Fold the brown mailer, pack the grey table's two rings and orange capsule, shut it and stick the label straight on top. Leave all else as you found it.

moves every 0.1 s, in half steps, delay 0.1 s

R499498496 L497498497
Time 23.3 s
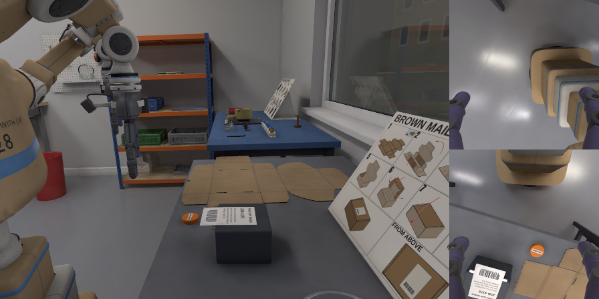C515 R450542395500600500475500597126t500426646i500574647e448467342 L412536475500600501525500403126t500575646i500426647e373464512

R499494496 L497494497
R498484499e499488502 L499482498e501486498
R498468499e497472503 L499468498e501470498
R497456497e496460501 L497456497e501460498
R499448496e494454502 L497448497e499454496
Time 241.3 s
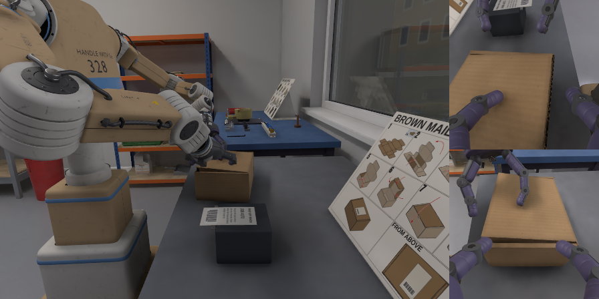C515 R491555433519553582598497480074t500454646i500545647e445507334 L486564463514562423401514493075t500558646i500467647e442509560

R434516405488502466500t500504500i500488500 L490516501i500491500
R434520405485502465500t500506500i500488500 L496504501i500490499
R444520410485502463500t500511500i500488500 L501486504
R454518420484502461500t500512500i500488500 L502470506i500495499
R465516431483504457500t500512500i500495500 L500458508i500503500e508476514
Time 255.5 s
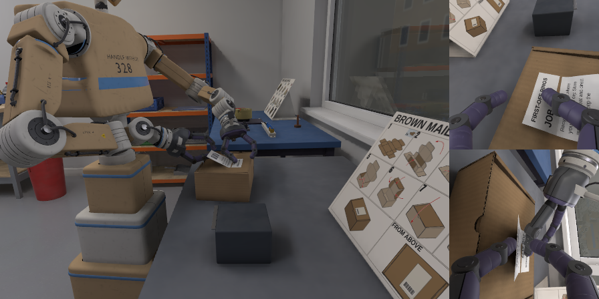C515 R487557464579539547548412493013t500484647i500514647e406525380 L513563464525557422403516480041t500529646i500472646e469515568

R487496504t500504498
R487496504 Lt500502501
R488496503
R488496503
R488494503 Lt500501500
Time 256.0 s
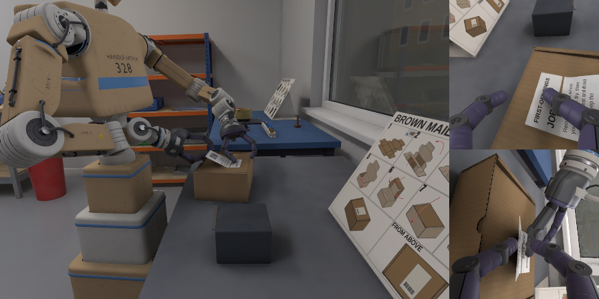C515 R485557464579539547548412493012t500485647i500514647e405525380 L513563464525557422403516480041t500530646i500472646e469515568

R488494503 Lt500500501
R488496503t500503498
R489496505
Lt500499500
R490494503
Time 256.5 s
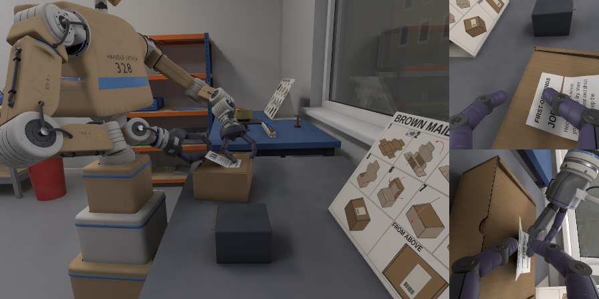C515 R484557464579539547547412493012t500485646i500514647e404526380 L512563464525557422403516481041t500530647i500472646e469515568

Lt500499500
Rt500500501 Lt500498500
Rt500498501
hold
R502500501
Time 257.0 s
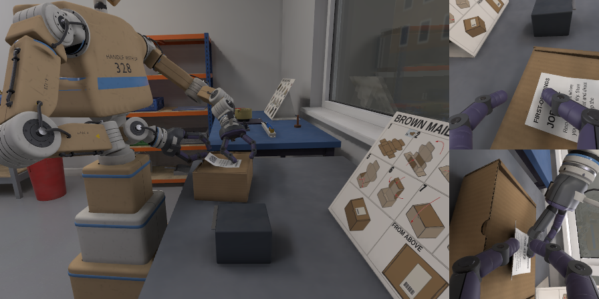C515 R483557465579539548548412493011t500486646i500514647e404525380 L512563464525557422403516481040t500529646i500472646e469515568

hold
hold
Lt500498500
R500498500
hold
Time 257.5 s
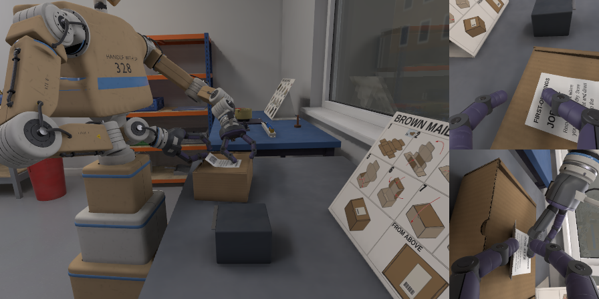C515 R483557465579539548548412493011t500486646i500514647e404526380 L512563464525557421403516481040t500529646i500472646e469515568

R496498501t500499501
R490496501
R485496500
R485498500
R488498501t500501499 Lt500497500
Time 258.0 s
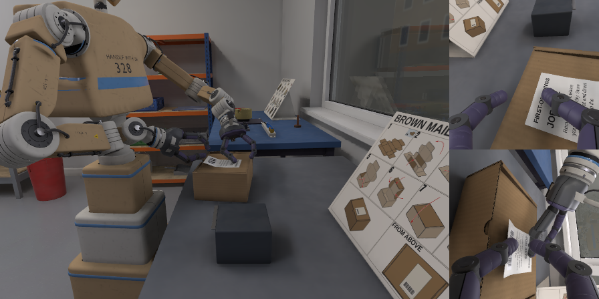C515 R481557464579539548548412493012t500485647i500514647e403525380 L512563464525557421403516481040t500529646i500472646e469515568

R488496501
R488496501
hold
hold
hold
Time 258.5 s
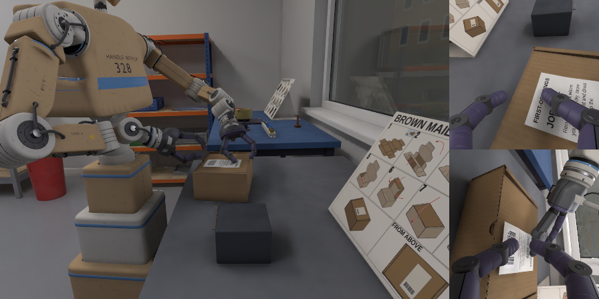C515 R479557464579539548548412493011t500486646i500514647e401526379 L512563464525557421403516481040t500529646i500472646e469515568

hold
hold
hold
R496498501 Lt500497500
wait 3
R484476475 L503502503
R470456446501500502500 L503494503
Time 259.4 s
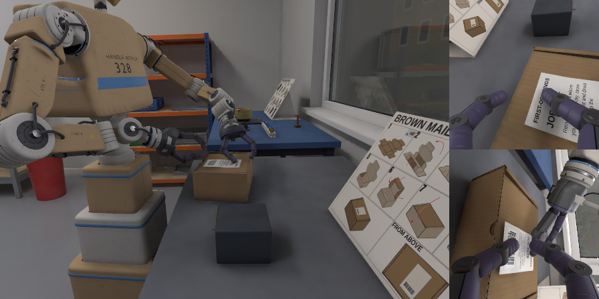C515 R479556464579539548548412493011t500486646i500514647e401526379 L512563464525557421403516481040t500529646i500472646e469515568

R472460421504498505500 L501488502
R483476405509496510500 L494482500499500498500
R487484398512494513500 L473490502498498507500t500501500
R489484393512494513500 L452500500494498516500t500502500
R489484393510494514500 L441504499494498521500
